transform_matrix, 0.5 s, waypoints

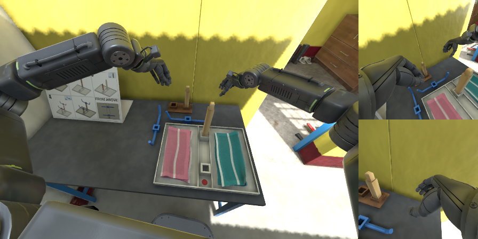R 697 -90 190, 1 42 -91, 100 -1 1, 45, tips 13 11 105, 18 68 105, 3 68 105, -10 68 103, -23 70 92. L 523 131 326, 1 -43 -90, -100 -2 0, 0, tips 13 -37 105, 18 -45 106, 4 -42 105, -11 -42 102, -23 -44 92. Base. Camera 130 15 609, 63 12 -77, 19 -98 0
right matrix: 0.010 1.000 0.013 0.697 0.907 -0.014 0.420 -0.090 0.420 0.007 -0.907 0.190; gripper: 0.045; thumb: 0.013 0.011 0.105; index: 0.018 0.068 0.105; middle: 0.003 0.068 0.105; ring: -0.010 0.068 0.103; little: -0.023 0.070 0.092
left matrix: 0.017 -1.000 0.012 0.523 -0.904 -0.021 -0.428 0.131 0.428 -0.003 -0.904 0.326; gripper: 0.000; thumb: 0.013 -0.037 0.105; index: 0.018 -0.045 0.106; middle: 0.004 -0.042 0.105; ring: -0.011 -0.042 0.102; little: -0.023 -0.044 0.092
base: 0.000 0.000 0.000

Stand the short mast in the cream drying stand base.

right matrix: 0.010 1.000 0.011 0.699 0.908 -0.014 0.418 -0.087 0.418 0.006 -0.908 0.189; ring: -0.010 0.069 0.103; little: -0.023 0.071 0.092
left matrix: 0.018 -1.000 0.011 0.525 -0.903 -0.021 -0.430 0.134 0.430 -0.002 -0.903 0.325; thumb: 0.013 -0.042 0.103; index: 0.018 -0.042 0.105; middle: 0.004 -0.040 0.105
base: 0.018 0.069 0.079
